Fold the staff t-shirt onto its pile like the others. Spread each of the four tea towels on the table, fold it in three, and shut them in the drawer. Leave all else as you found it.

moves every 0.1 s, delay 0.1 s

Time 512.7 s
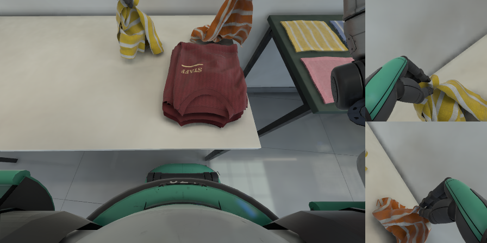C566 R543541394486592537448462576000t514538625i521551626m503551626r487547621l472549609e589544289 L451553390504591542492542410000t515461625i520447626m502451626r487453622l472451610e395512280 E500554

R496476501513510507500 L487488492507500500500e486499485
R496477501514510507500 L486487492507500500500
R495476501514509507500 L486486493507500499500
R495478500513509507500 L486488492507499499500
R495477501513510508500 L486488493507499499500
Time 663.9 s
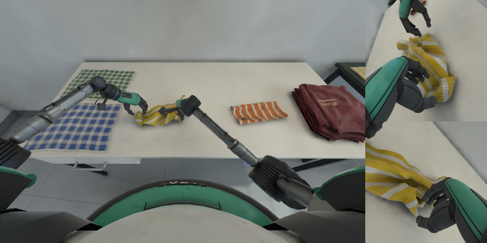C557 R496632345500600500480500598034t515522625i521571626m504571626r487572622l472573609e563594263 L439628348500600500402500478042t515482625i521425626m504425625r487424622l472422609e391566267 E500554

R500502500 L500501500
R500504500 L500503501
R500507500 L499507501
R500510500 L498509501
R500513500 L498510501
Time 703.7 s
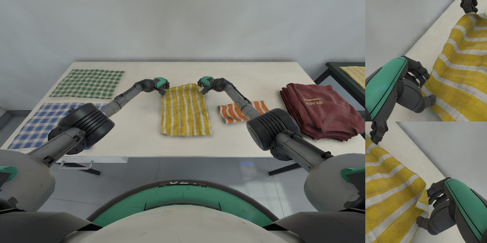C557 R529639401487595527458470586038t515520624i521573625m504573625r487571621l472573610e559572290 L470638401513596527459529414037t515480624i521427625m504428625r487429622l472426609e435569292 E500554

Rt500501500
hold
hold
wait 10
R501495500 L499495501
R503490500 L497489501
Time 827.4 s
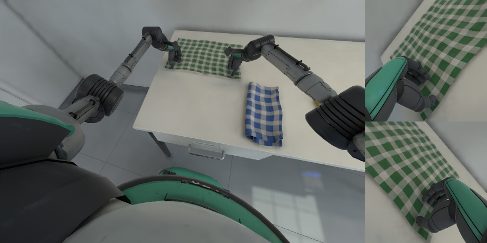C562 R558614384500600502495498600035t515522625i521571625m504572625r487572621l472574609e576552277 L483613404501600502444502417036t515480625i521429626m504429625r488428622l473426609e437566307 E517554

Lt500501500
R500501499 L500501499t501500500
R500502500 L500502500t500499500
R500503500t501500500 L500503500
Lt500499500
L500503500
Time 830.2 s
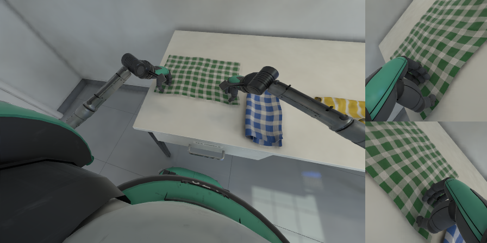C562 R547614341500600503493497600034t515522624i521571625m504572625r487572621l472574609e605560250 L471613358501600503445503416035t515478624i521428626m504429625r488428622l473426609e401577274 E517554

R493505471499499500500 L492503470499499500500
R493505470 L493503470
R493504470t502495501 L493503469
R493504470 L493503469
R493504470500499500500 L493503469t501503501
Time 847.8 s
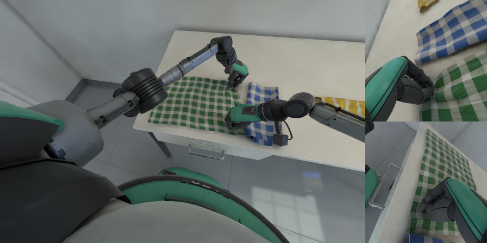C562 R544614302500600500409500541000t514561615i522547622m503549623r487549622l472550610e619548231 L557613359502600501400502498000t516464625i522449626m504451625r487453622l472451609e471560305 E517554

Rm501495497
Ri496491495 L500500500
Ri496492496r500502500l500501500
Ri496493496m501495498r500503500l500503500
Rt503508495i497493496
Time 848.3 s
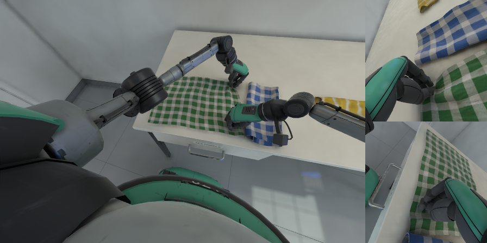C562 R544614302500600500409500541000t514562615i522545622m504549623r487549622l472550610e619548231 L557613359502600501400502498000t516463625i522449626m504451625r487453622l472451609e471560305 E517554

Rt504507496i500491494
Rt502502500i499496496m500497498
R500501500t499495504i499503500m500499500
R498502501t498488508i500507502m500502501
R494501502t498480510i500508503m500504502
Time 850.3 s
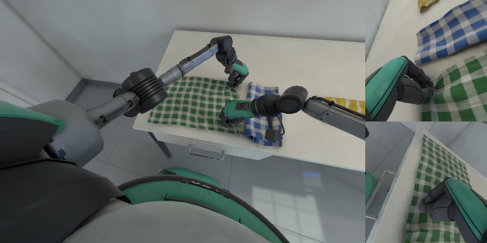C562 R538610304499600500409499541000t514561616i521546623m504547623r487551622l472552610e617549235 L557613359502600501400502498000t516463625i522449626m504451625r487453622l472451609e471560305 E517554

R504499498t500475509i502518501m499518502r500516500l500514500
R504499497t498460511i502525502m498524503r500519500l500518500
R504499497t498460511i502523503m498520503l500512500
R504498498t498464508i503521503m500512501r500508500l501509499
R504498498t500488500i499508501m502504500
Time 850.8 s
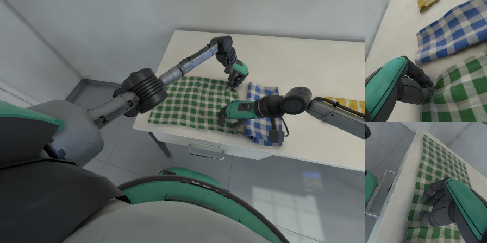C562 R540610303499600500409499541031t512524626i525570624m502570625r487571622l472571609e618548233 L557613359502600501400502498000t516463625i522449626m504451625r487453622l472451609e471560305 E517554

R504499498t501496499i498503501
R504499498t501499499l500501500
R504498498i499499501
R504498498t501500500
R504499497t501500500i499499501
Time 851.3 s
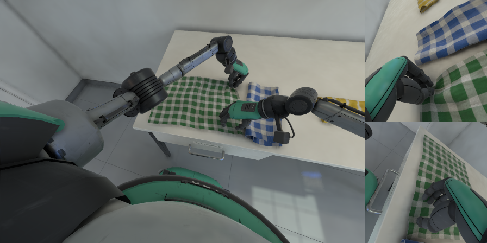C562 R542609302499600500409499541037t513521625i523573625m504572625r487573622l472574609e619547231 L557613359502600501400502498000t516463625i522449626m504451625r487453622l472451609e471560305 E517554

R504499497i499499500
R504499498t501501499i499499500
R503499499
R502499499i499500500
hold
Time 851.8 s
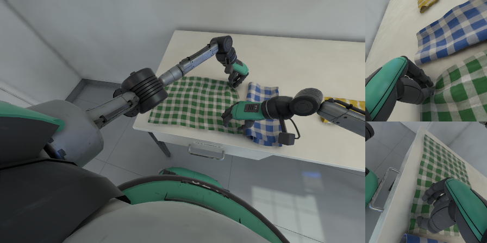C562 R544609301499600500409499541035t514522624i521572625m504572625r487573622l472574609e620547229 L557613359502600501400502498000t516463625i522449626m504451625r487453622l472451609e471560305 E517554

hold
R504503501
R508506502
R510507502
R509506502
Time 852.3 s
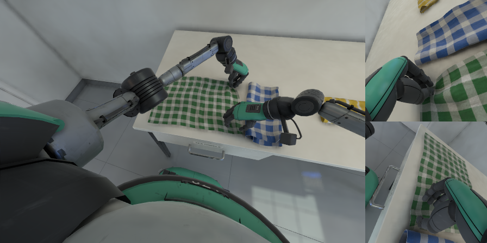C562 R546610302499600500409499541035t514522624i521572625m504572625r487573622l472574609e620547229 L557613359502600501400502498000t516463625i522449626m504451625r487453622l472451609e471560305 E517554

R506504501
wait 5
R499499500
hold
hold
hold
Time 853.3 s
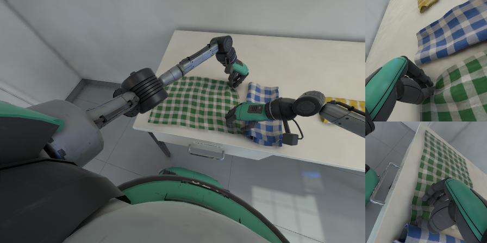C562 R548611302499600500409499541035t514522624i521572625m504572625r487573622l472574609e620547228 L557613359502600501400502498000t516463625i522449626m504451625r487453622l472451609e471560305 E517554

R499505500
R499510500
R500509499
hold
hold
Rt501502500i500498500m500497500r500496500l500497500
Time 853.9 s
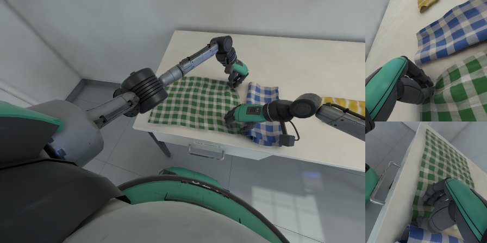C562 R547614302499600501409499541035t514522624i521572625m504572625r487573622l472574609e620548228 L557613359502600501400502498000t516463625i522449626m504451625r487453622l472451609e471560305 E517554

Rt501504500i500496500m500495500r500494500l500495500
Ri500496500l500495500
Rt501504500i500496500m500495500r500494500l500495500
Rt500504500i500496500m500495500r500494500l500495500
Rt500504500i500496500m500495500r500494500l500495500
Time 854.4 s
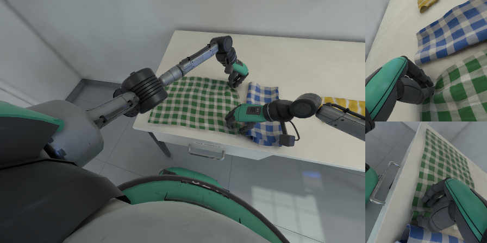C562 R548614302499600500409499541027t515525624i521567625m504566625r487564622l472567609e620548228 L557613359502600501400502498000t516463625i522449626m504451625r487453622l472451609e471560305 E517554

Rt500505500i500496500m500495500r500494500l500495500
Rt500505500i500495500m500495500r500494500l500495500
Rt500505500i500495500m500495500r500494500l500495500
Rt500505500i500495500m500495500r500494500l500495500
Rt500506500i500495500m500495500r500494499l500495500
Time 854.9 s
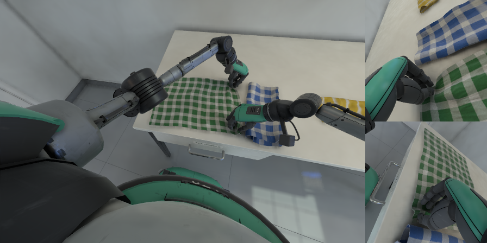C562 R548614302499600500409499541015t514530624i521560625m504559626r487555622l472559609e620548228 L557613359502600501400502498000t516463625i522449626m504451625r487453622l472451609e471560305 E517554

Rt501506500i500495500m500494500r500494499l500495500
Rt501506500i500495500m500494500r500494500l501495500
Rt500506500i500494500m500494500l501495500
Rt500507500i500494500m500494500l500495500
Rt500508499i500494499m500494499l500496500
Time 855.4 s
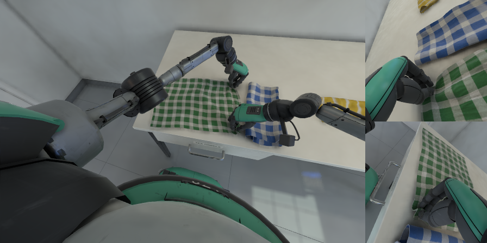C562 R547613302499600501409499541002t515535625i521553626m504552626r487547622l472551609e620548228 L557613359502600501400502498000t516463625i522449626m504451625r487453622l472451609e471560305 E517554

Rt500505499i500496499m500497499
R501504500t502520494i499490497m501493497
Rt504532487i498484493m502490495
Rt505541480i498479490m502487493
Rm501487493
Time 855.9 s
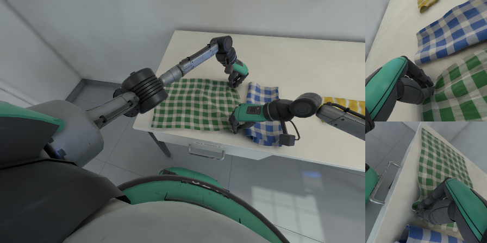C562 R548613302499600501409499541000t514538625i524546624m504550626r487547622l472549609e620548229 L557613359502600501400502498000t516463625i522449626m504451625r487453622l472451609e471560305 E517554

hold
Rt507537481i497482491
hold
hold
hold
Ri498481490
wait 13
R500500499 L501498501
R500497499 L501494501
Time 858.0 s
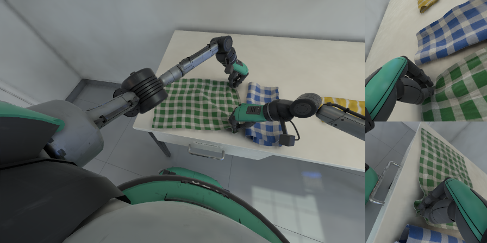C562 R548613302499600501409499541000t513541625i521549625m504550626r487547622l472549609e620548228 L557613359502600501400502498000t516463625i522449626m504451625r487453622l472451609e471560305 E517554

R499491499 L502488501
R498484499 L502483501
R497480499499500499500 L501480501500500498500
R497479499499500498500 L500479501500500497500
R497480500499500497500e501491506 L499480501500500497500
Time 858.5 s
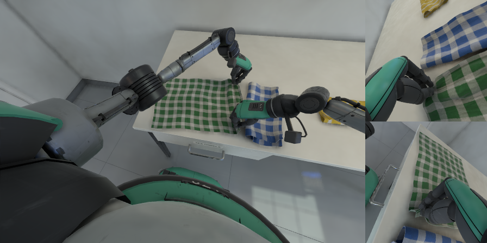C562 R547606302501600500409501541000t513541625i521549625m504550626r487547622l472549609e620546229 L558605360504600500400504498000t516463625i522449626m504451625r487453622l472451609e470559306 E517554

R497481500498500497500 L500481501500500497500
R497485500498500497500 L500486501500500497500
R498490499 L500491500
L499496500500500499500
hold
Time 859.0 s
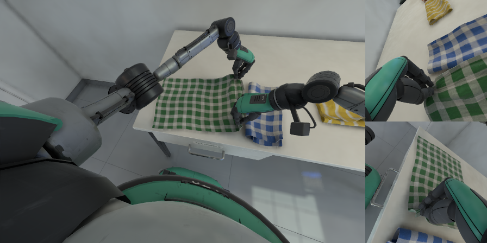C562 R546599302504600498409505541000t513541625i521549625m504550627r487548622l472549609e620543231 L558598360508600501400508498000t516463625i522449626m504451625r487453622l472451609e468559307 E517554

R500500500
hold
L500499500
R499498500500500499500 L498497501500500499500
R498495500500499498500 L494494502501500498500
R494491501499498497500 L488489503501500496500
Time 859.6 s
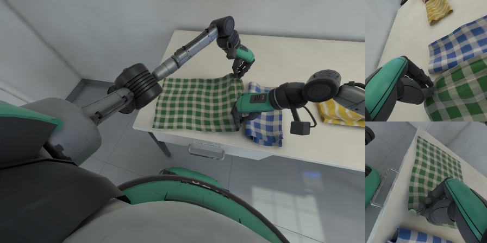C562 R546599302505600498409506541000t513541625i521549625m504550627r487548622l472549609e620543231 L557598360509600501400509498000t516463625i522449626m504451625r487453622l472451609e467559307 E517554

R491487502498497496500 L482485504500500495500
R486487503498496495500 L477484505500500494500
R483489504498496494500 L473487506500500493500
R479494504497497493500 L470492506500500491500
R476497504497499492500t507536481 L467497506500500491500
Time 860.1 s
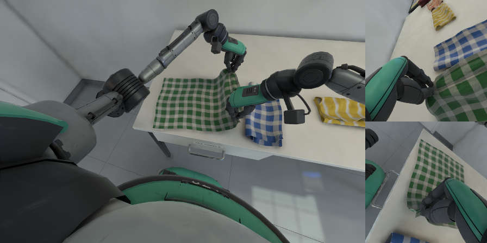C562 R539593304515599495407516534000t513541625i521549625m504551627r487548622l472549609e616543243 L546590362521598501402521498000t516463625i522449626m504451625r487453622l472451609e454564307 E517554

R471500503496500491500 L466501504500501491500
R469502503497500491500 L465503503500501490500
R469505502497500491500e474498537 L466505503500500490500
R470507503497500491500 L467508504500500490500
R472512503496500490500 L470513504500500490500e477512487
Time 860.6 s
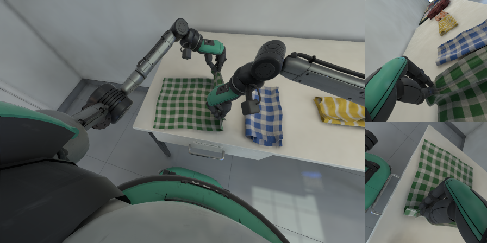C562 R524594305530595489411532532000t513541624i521549625m504551627r487548622l472549609e604542261 L530592364537593502407537498000t516463625i522449626m504451625r487453622l472451609e439573302 E517554

R475518503497500490500 L472520503500500490500
R478522502497501491500 L475524503500500491500
R482524501498501493500 L479527502500500492500
R485524501499500496500 L484525502500500494500
R488522500 L487523502
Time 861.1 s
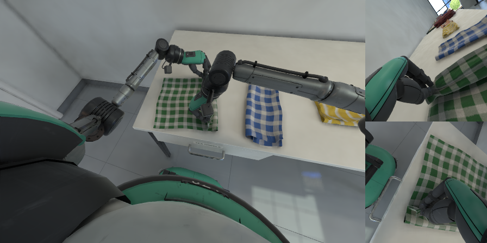C562 R514605306543589484416545531000t513542624i521550625m504551627r487548622l472549609e591546272 L519603365550587501413550498000t516463625i522449626m504451625r487453622l472451609e433579295 E517554

R492515499500500501500 L492516502
R495509499501500502500 L495510501
R498505499501500502500 L498504500501500501500
L499502500
hold
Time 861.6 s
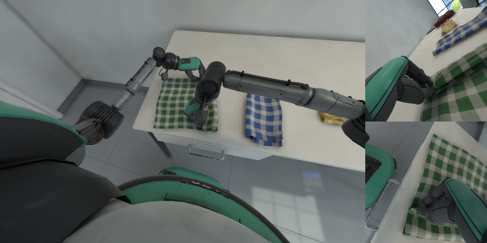C562 R512609306541590485416544531000t513542624i521550625m504551627r487548622l472549609e589548272 L516608366550587502413550499000t516463625i522449626m504451625r487453622l472451609e433580294 E517554

hold
Rt507535481i497480490 Lt504463481r500499500
Rt505524488i498488494m501493495r500504500l499505501 Lt502473488i498513494m500503497r500495500l499496500
Rt503502497i499507501m500506498r500510500l498513501 Lt500493496i499497499m500492500r500490500l498487501
Rt502486500i500515500m500512500r500518500l500519500 Lt499507499i499488500m500489500r499480502l499486500
Rt504483501i501516501m501514499r501514500 Lt499511500i499485500m500487500r500485501l501487500
R500500500t502483501i501514499m500512499r501509499 Lt499513501i500488499m500490500r500492499l501494499
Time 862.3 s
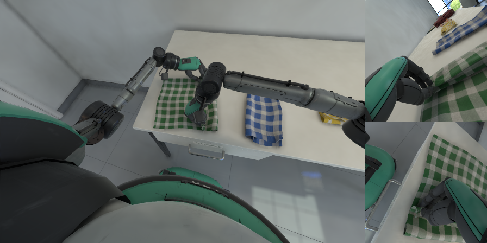C562 R512609306541590485415544531008t514536623i521559626m504560626r487561622l471564610e589548272 L516608366550587502413550499007t516464623i521441626m504442625r487439623l471438610e433579294 E517554

Rt500493501i500506500m500506499r500505499l501504499 Lt500506501i500496500m500495501r501498498l501496500
Rt500499500i500501499m500501500r500503500
Ri500499500l500501500 Lt500499500l500498500
Li500501500
hold
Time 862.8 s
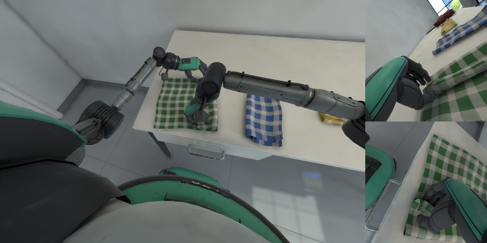C562 R512610306541590485415544531027t515526624i521568625m504567625r488568622l472570609e589548272 L516608366550587502413550499022t515472624i521434626m504435626r488434621l472432609e433580294 E517554

hold
R498500500500500501500t500496500i500504500m500504500r500504500l500504500 L498500500500500502500t500505500i500496500m500495500r500495500l500495500
R494500500501500503500 L494500501499500504500i500495500
R488500501502500506500i500503500 L489500502499500508500
R483500501503500509500 L484500502500500512500
R479500501504500511500 L480500502500500516500
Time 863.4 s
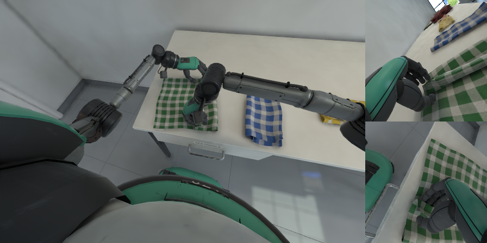C562 R507610306534593487412536532034t515522624i521571625m504571625r488572622l472574609e589550271 L512609366540591501409540498032t515477624i521430626m504430626r488429621l472427609e430577296 E517554

R476499501505500512500 L477499502500500517500
R473497502504500511500 L474497504500499514500
R472496502503499509500e491504504 L472495504500498511500
R472493502503499507500 L471493504499498508500
R471491502503498507500 L472491504499498507500
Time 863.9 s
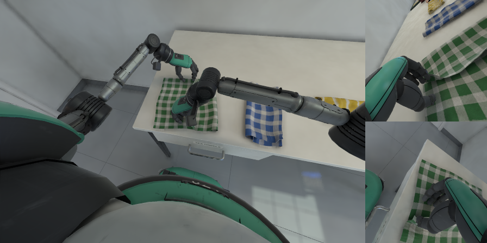C562 R493608308518598493407519533034t515522624i521571625m504571625r488572622l472574609e586553272 L498607368519598502402519496032t515477624i521429626m504430626r488429621l472427609e423572298 E517554

R471491502503499507500 L472491504500498507500
R471492502503499507500 L472492503500498508500
R471493502503499507500 L472494504499498507500
R471495502502499507500 L473495504499498506500
R473497502502500507500 L475497504500499505500
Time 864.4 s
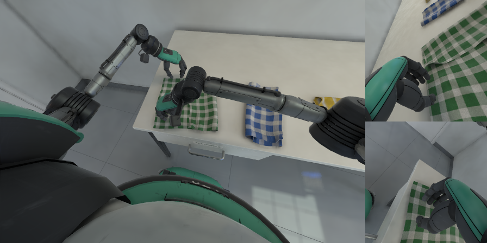C562 R478604309506600498405506531034t515522624i521571625m504571625r488572622l472574609e578556275 L483604370507600501401507492032t515477624i521429626m504430626r488429621l472427609e417568298 E517554

R477498501502500506500 L479498503500499504500
R484499500502500504500 L486499502500499503500
R490499501501500502500 L491499501
hold
hold
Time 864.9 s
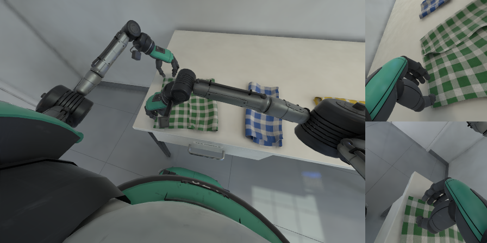C562 R470604310500600500405500531034t515522624i521571625m504571625r488572622l472574609e573558276 L476604371502600501400503491032t515477624i521429626m504430626r488429621l472427609e414566298 E517554

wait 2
R500500499
R500503499 L499503500
R499510499 L498510500
R499515500 L497516500
R498516500e498504498 L496518501
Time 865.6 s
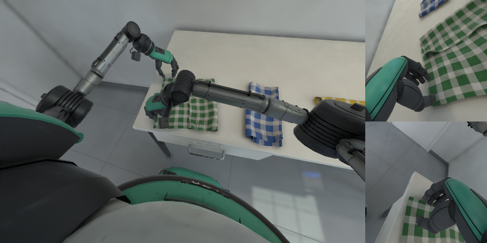C562 R470606309500600500405500531034t515522624i521571625m504571625r488572622l472574609e573560275 L476606371502600501400503491032t515477624i521429626m504430626r488429621l472427609e414567297 E517554

R499512500e499502499 L496513501
R499506500 L498506500
hold
hold
hold
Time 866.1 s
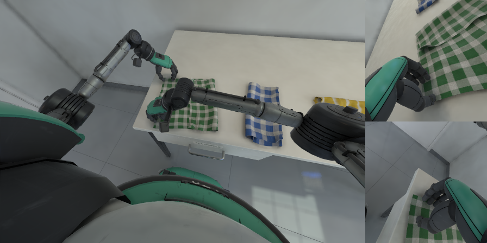C562 R469611309500600500405500531034t515522624i521571625m504571625r488572622l472574609e572560275 L475611371502600501400503491032t515477624i521429626m504430626r488429621l472427609e414568297 E517554

R500503500 L500503500
R500506500 L500506500
R500508499 L500508500
R500507499 L501507500
hold
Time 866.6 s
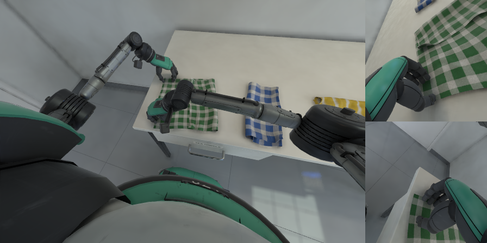C562 R469613309499600500405499531034t515522624i521571625m504571625r488572622l472574609e572561274 L475613372502600501400503491032t515477624i521429626m504430626r488429621l472427609e415569297 E517554

R501503500 L500504499
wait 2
Rm500501500 L500503500
L500503500499500500500
Rt500501500 Lt501499501
Lm500500499
hold
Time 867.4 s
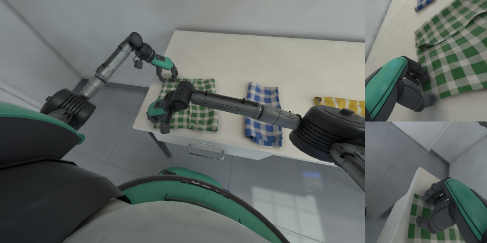C562 R469613310499600500405499531034t515522624i521571625m504571625r488572622l472574609e572561274 L475613372502600501400502491032t515477625i521429626m504430625r488429621l472427609e415569297 E517554

Lt501499500
Rt500503500i500498500m500498500r500497500l500497500 Lt501495500i500504500m500502501r500502500l500503500
Rt500505500i500496500m500496500r500494500l500495500 Lt500493500i500506500m500504501r500504500l500505500
Ri500495500m500496500l500495500 Li500506500r500504500l500505500
Rt500504500i500495500m500495500r500494500l500495500 Lt500493500i500506500m500506500r500504500l500505500
Rt500504500i500495500m500495500r500494500l500495500 Lt500493499i500506499m500506499r500504500l500505500
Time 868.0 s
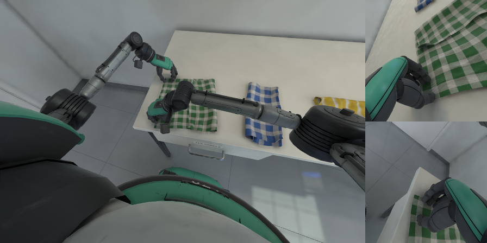C562 R469613310499600500405499531028t515525624i521568625m504568625r488567622l472569609e572561275 L474613372502600501400502491023t515473625i521435626m504434626r488433621l472432609e415569297 E517554

Rt500504500i500495500m500495500r500494500l500495500 Lt500492499i500506500m500506500r500504500l500506500
R501503500500500500500t500505500i500495500m500495500r500494500l501494500 Lt500493499i500506500m500505500r500504500l500506500
Rt500505500i500495500m500495500r500494500l501494500 Lt500494500i500505500m500505500r500504500l500506500
Rt500505500i500494500m500495500r500494500l500495500 Lt499495500i500506500m500506500r500504500l500506500
Rt500506500i500493500m500495500r500494500l500495500 Lt499495500i500506500m500505500r500504500l500506500
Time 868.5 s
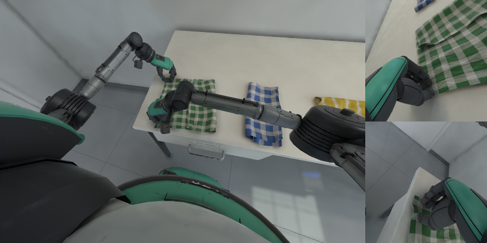C562 R469613310499600501405499532016t515530625i521563626m504560625r487556622l473559609e572561274 L474613372502600501400502491005t516465625i521445626m504443625r488440621l472442609e415569297 E517554

Rt500506500i500492499m500495500r500494500l500495500 Lt499494500i500506500m500505500r500504500l500506500
Rt500507500i500498499m500495500r500494500l500495500 Lt499493499i500507498m500506499r500504500l500506500
Rt501508499m500495500r500494499l500494500 Lt499496499m500506499r500505500l501505500
Rt501504499m500495500l500494500 Lm500506499r500505500
Rm500495500 Lt500488496i500504499m500502499r500508500
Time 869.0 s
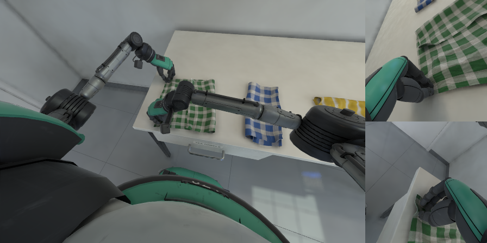C562 R469613310499600501405499532006t514535625i521560626m504552626r487547621l472551610e572561275 L475613372502600501400502491000t515463626i521453624m504450626r488447622l473450610e415569297 E517554

Rm500495500 Lt502474490i499510496m501505497
Rt503516495i500492497m500498498r500503500l500502500 Lt504462482i498516492m501508495
Rt504529489i500485495m501496496 Lt505462481i497518491m501509495
Rt506536482i499480492m501494495
R500502499t505528485 Lt506468482i497520490
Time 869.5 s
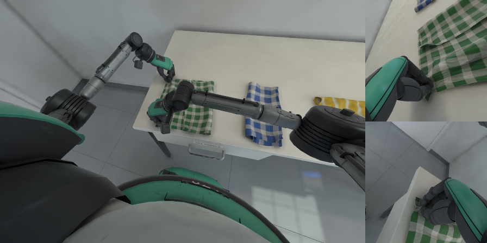C562 R469613310499600501405499532000t515546622i521556624m504549624r487549621l472551609e572562274 L475613372502600501400502491000t513455623i521451625m504451624r488453622l473451609e415569297 E517554

hold
Rr500499500
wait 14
L500499500500502501500
L500495500500504501500
L501492501500505501500
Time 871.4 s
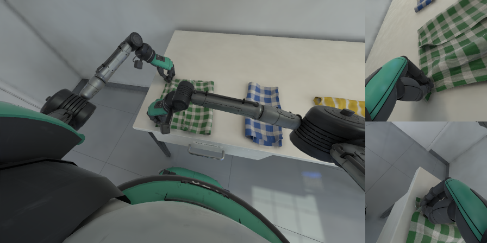C562 R469613310499600501405499532000t514548621i520556625m505549624r487549621l472551610e572562274 L475613371501600501400502493000t513454623i522451625m504451625r488453622l473451609e415568297 E517554

L501491500500505501500
L501494500
hold
Lt502498500i499501499m499500500r500496500l500496500
Lm499500500
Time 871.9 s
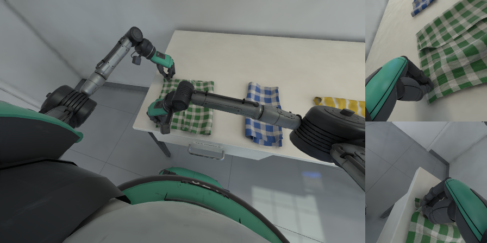C562 R469613309499600501405499531000t514548621i520556625m505549624r487549621l472551610e572562274 L475610372500600501400501498000t513454623i522451625m504451625r488453622l473451609e416567299 E517554

Lt503488496i498508497m500503499
Lt502487494i499509496
L500499500t502494496i500504498m500499499r499496501l499496500
Lt501510500i501491501m500489501r500492500l499492500
L500498499t501522501i501482501m499477503r500481501l498484500
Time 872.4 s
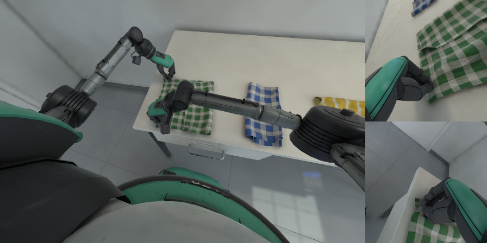C562 R469613309499600501405499531000t514548621i520556625m505549624r487549621l472551610e572562274 L475610372501600501400501498000t514454623i522448626m503450625r488448622l473446609e416567299 E517554

L500498499t500525502i500481501m500484501r500485500l500486500
L500498499t500517500i499486499m501488499r500491499
L501498500t500507500i499494499r500495499l501493500
L501498500
L501498500
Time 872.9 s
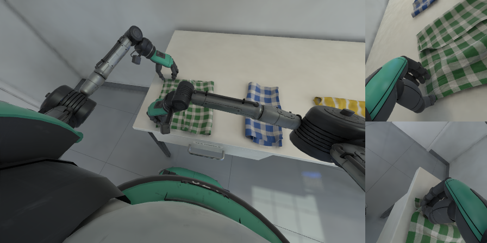C562 R469613309499600501405499531000t514548621i520556625m505549624r487549621l472551610e572562274 L475609371501600501400501498036t514479624i521427626m504428626r487429621l472427610e416567299 E517554

L500498499t501499501i500501500
L500498499
L500498499t500499500
hold
hold
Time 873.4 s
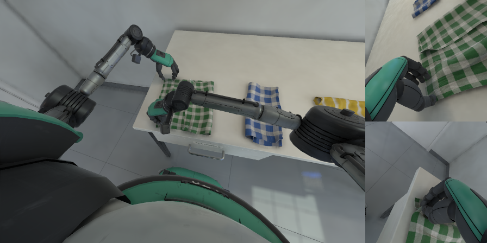C562 R469613309499600501405499531000t514548621i520556625m505549624r487549621l472551610e572562274 L475608371501600501400501498035t515478625i521428626m504428626r487428621l472426610e415567299 E517554

L500499500
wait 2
L500502500
L500504500
L501507499
L501509499
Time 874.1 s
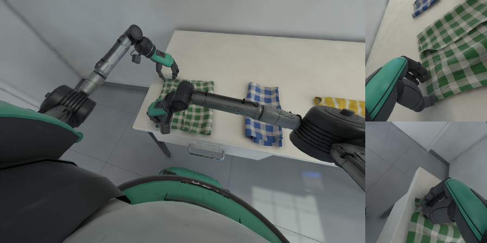C562 R469613309499600501405499531000t514548621i520556625m505549624r487549621l472551610e572562274 L475609371501600501400501498035t515478624i521428626m504428626r487428621l472426610e416567299 E517554

L500510499
L500510499
L500508499
L500506500
hold
